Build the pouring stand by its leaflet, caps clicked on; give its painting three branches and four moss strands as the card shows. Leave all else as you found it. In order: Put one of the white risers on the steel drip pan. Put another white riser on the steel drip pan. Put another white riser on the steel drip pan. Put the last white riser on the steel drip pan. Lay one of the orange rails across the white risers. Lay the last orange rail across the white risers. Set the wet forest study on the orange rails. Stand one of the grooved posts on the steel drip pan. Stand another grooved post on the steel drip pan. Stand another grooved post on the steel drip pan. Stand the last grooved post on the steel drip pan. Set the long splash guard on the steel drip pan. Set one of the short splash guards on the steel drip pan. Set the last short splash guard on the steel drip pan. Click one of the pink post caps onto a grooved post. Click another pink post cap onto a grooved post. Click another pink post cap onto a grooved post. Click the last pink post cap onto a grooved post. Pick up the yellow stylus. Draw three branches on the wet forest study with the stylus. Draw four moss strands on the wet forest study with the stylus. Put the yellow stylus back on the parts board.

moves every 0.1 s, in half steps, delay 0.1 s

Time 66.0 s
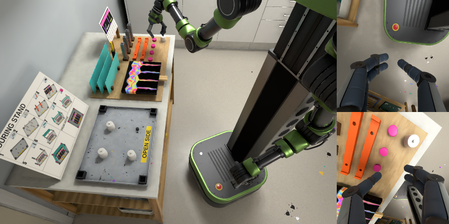C555 R478708556504600501589496545049t500466646i512532647m488533647e534673492 L589788333496600498592505538020t500519645i512482646m488482646e641684356

R535528593503504500500
R523536558
R513536528
R505526507
R500516500
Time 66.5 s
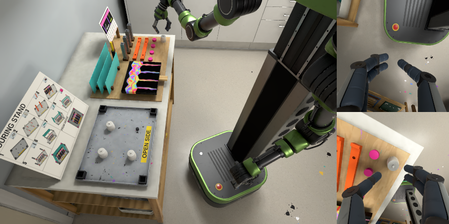C555 R484714571504600502590496543049t500466646i512532647m488533647e534668500 L589788333496600498592505538020t500519645i512482646m488482646e641684356

R501506499500500500500
hold
R501498499
hold
hold
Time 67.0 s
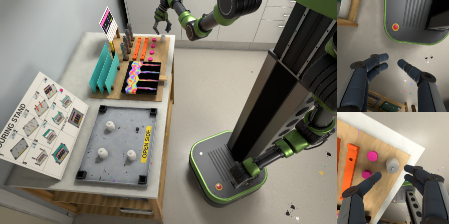C555 R484717571504600502590496543049t500466646i512532647m488533647e534668500 L589788333496600498592505538020t500519645i512482646m488482646e641684356

hold
hold
R500498497
R498498496
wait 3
R501512499
R501528499
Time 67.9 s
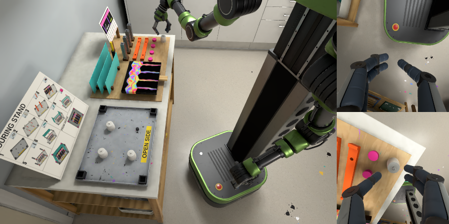C555 R484717571504600502590496543049t500466646i512532647m488533647e534668500 L589788333496600498592505538020t500519645i512482646m488482646e641684356

R501544499
R501548499t500504500i500496500m500496500
R501544499t500505500i500495500m500495500
R501534499t500505500i500495500m500495500
R501520499t500505500i500495500m500495500
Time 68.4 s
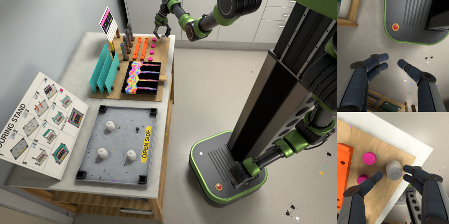C555 R484727571504600502590496543041t500470646i512528647m488529647e534668500 L589788333496600498592505538020t500519645i512482646m488482646e641684356

Rt500505500i500495500m500495500
Rt500505500i500495500m500495500
Rt500505500i500495500m500495500
Rt500505500i500495500m500495500
R501494499t500507498i500495499m500495499
R501478496t500520492i500485495m500485495
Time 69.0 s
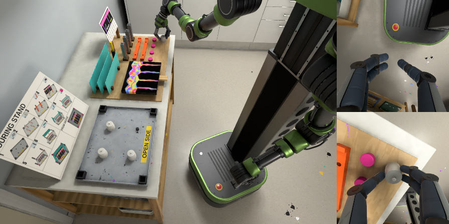C555 R484728571504600502590496543031t500475646i512523647m488523647e534668500 L589788333496600498592505538020t500519645i512482646m488482646e641684356

R501456490t500531484i500476490m500476490
R497430473500498500500t500533482i500473488m500473488
R493416451500496500500t500532483i500472488m500472488
R488420420500494500500t500531485
R484434398500492500500m500471488
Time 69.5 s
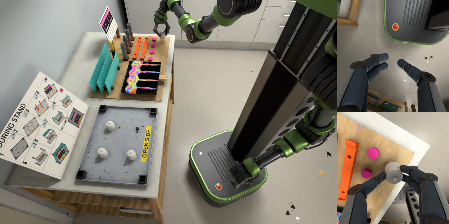C555 R483718567504600502590496544026t500479644i512523647m488523647e535670497 L589788333496600498592505538020t500519645i512482646m488482646e641684356

R482452379499490499500
R481466371499490499500
R481480368499490499500
R481490368499490499500
R479496367497488500500
